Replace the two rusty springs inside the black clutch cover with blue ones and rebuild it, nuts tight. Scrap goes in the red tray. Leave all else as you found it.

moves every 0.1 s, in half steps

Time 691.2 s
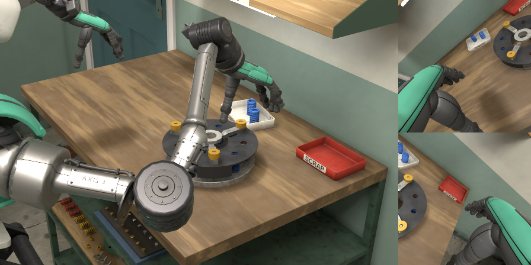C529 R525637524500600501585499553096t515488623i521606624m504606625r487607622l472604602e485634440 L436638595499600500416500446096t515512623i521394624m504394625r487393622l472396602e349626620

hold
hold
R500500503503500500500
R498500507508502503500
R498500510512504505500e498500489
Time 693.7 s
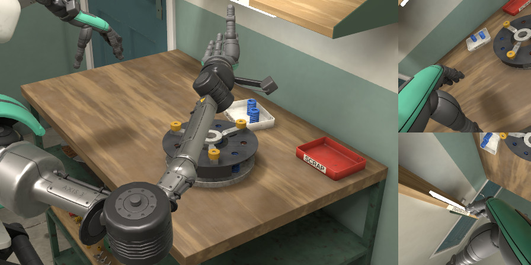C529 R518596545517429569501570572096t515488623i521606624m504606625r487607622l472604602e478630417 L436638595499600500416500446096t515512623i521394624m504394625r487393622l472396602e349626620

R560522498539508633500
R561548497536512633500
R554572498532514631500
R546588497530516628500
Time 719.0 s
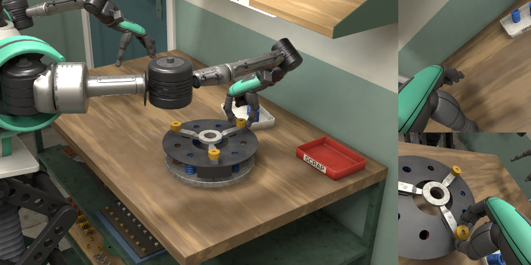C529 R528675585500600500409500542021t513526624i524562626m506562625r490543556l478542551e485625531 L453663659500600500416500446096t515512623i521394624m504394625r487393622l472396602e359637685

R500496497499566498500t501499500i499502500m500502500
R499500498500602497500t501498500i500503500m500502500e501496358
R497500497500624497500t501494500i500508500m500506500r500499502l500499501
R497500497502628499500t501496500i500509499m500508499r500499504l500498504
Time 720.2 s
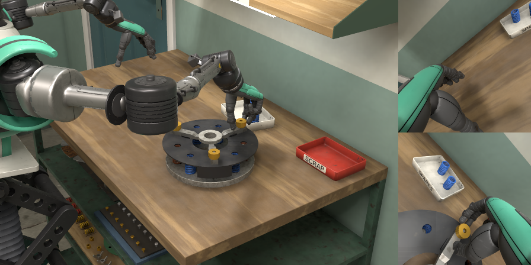C529 R527675585500600500577500564036t515521624i523572625m507572625r490541565l478539558e478617489 L453663659500600500416500446096t515512623i521394624m504394625r487393622l472396602e359636685

R503498500499610498500
R503498500497622497500l500500501e527484585
R503498500497628497500
R501498502497630497500e522490619
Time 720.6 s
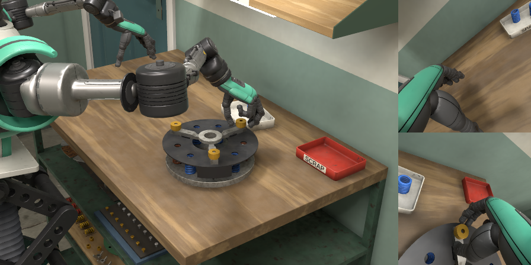C529 R528675585500600501599500489035t515521624i523572625m507572625r490541566l479539560e483615504 L453663659500600500416500446096t515512623i521394624m504394625r487393622l472396602e359637685

R498498501497630500500
R497500500496630498500e505508621
R496504498497628500500e495496619
R497502500497620500500e484480612
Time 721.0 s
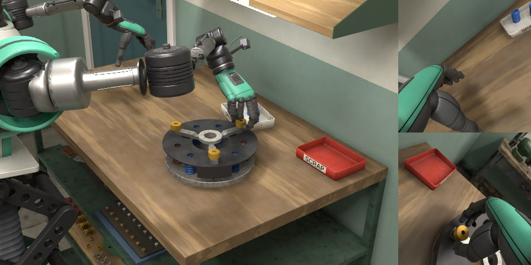C529 R528675585500600501554500416035t515521624i523572625m507572625r490541566l479539560e485615527 L453663659500600500416500446096t515512623i521394624m504394625r487393622l472396602e359637685

R498498501497580500500
Re491490535
R499500498500506500500
R499498498
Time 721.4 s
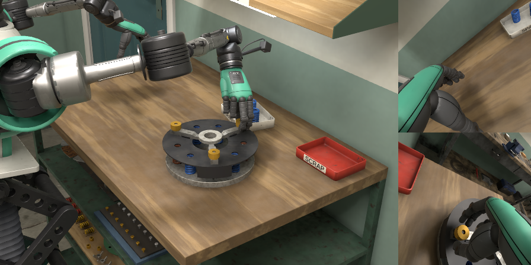C529 R528675585500600500522500402035t515521624i523572625m507572625r490541566l479539560e483612537 L453663659500600500416500446096t515512623i521394624m504394625r487393622l472396602e359637685

hold
hold
Rt500504500i500496500m500496500
R500500500500498500500
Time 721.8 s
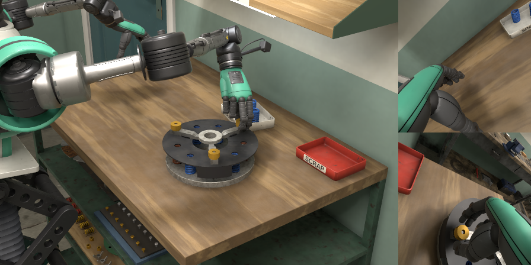C529 R528675585500600500522500402034t515522624i524571625m507572625r490541566l479539560e483612536 L453663659500600500416500446096t515512623i521394624m504394625r487393622l472396602e359637685

Rt500504500i500496500m500496500
R499498498500498500500t500504500i500496500m500496500
R499498498500498500500i500496500m500496500
R499498498500496500500t500499500i500496500m500496500
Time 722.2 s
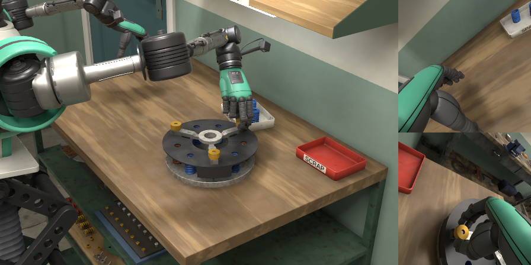C529 R528675585500600500523500403025t515526624i524565625m507566625r490541566l479539560e483612536 L453663659500600500416500446096t515512623i521394624m504394625r487393622l472396602e359637685

R499500498500496500500t500498500i500496500m500496500
R499500498500492500500i500496500m500496500
R500500500501484502500i500501500m500496500
R500500500501470502500i500501500m500496500
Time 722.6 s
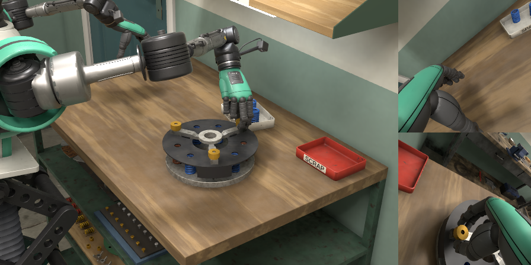C529 R528675584500600500529500404024t515524624i524563626m507562625r490541566l479539560e483612534 L453663659500600500416500446096t515512623i521394624m504394625r487393622l472396602e359637685

R500500500501434502500t500509499i499496499m500498499l500500499
R500500500500398503500t501516496i499492498m499495497r500500497l501500497e504472419
R500500500501378502500t501519495i499490497m499493496
R498500501501374502500t502519494i499489496m499492496r500500497
